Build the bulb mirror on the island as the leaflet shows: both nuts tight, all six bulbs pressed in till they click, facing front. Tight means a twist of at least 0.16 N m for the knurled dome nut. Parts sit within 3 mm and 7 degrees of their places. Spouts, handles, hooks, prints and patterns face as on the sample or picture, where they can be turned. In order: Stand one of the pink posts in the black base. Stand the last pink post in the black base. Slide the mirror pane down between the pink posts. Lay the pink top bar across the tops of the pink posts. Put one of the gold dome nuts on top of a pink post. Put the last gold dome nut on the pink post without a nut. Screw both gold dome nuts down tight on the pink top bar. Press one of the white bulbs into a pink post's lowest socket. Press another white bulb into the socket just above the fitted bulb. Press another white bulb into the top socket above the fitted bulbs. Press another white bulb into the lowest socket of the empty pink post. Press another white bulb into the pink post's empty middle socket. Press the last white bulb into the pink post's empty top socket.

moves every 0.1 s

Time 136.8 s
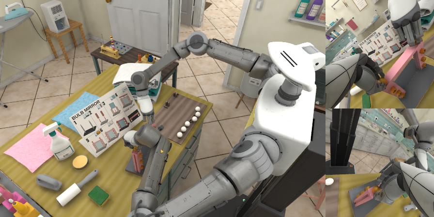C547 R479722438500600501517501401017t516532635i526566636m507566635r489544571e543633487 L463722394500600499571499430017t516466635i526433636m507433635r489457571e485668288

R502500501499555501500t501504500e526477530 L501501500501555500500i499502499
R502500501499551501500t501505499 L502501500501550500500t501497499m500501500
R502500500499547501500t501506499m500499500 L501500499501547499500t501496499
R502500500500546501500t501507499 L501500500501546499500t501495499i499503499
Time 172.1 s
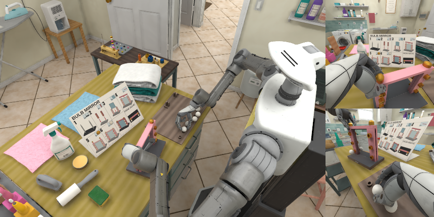C547 R530770463500582443400500500028t515527634i526570636m507571636r489544571e622684527 L464729396519584551593501464024t515471633i525431635m505431635r489453560e500685274

Rt501515496i498493498m500493497r500500499 Lt504458481
Rt503531489i498485495m499486493r500500497 Lt504458481
Rt505542481i497478491m499479490 Lt504458481
Rt505540482r500500497 Lt504458481
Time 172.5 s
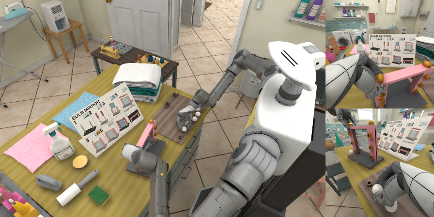C547 R530770463500582443400500500023t515530633i526569635m506570635r489544568e622684527 L464729396519584551593501464024t515471633i525431635m505431635r489453560e500685274

R501498500t505540482i496477491m499478490r500500497 Lt504458481
R501492500t504540482r500500497 Lt504458481
R501483499t504540482r500501497 Lt504458481
R498476493503498502500t504541482m501480491r500501497 Lt504458481
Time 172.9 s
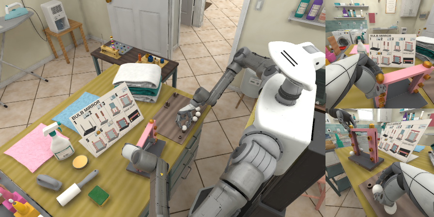C547 R530765462500583443400499500023t515530633i524569635m505569635r489544564e623682527 L464729396519584551593501464024t515471633i525431635m505431635r489453560e500685274

R494474487506495504500t504541482r500501497 Lt504458481
R490480479509493506500t504541482r500501497 Lt504458481
R487489474512491508500t504541481e478504497 Lt504458481
R486494471513491510500t504541481r500501499e474508495 Lt504458481
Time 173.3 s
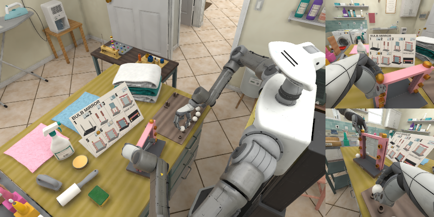C547 R526759454496590456401490488023t515530634i525569635m507569635r489545561e617679528 L464729396519584551593501464024t515471633i525431635m505431635r489453560e500685274

R486495470514491510500t504541481i498478492r500501499e472508494 Lt504458481
R486495470514490510500t504541481 Lt504458481
R487496471513490509500t504541482m498479490 Lt504458481
R487496471513490509500t504541482i495479492 Lt504458481
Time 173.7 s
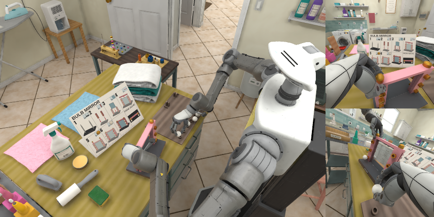C547 R519758442488596474406480472023t515530634i527568635m506569635r489546560e605683525 L464729396519584551593501464024t515471633i525431635m505431635r489453560e500685274

R487496471514491510500t504541482 Lt504458481
R486496471514491510500t504541482 Lt504458481
R487497471513490509500t504541481e464503485 Lt504458481
R487496472514490509500t503541481e463501484 Lt504458481
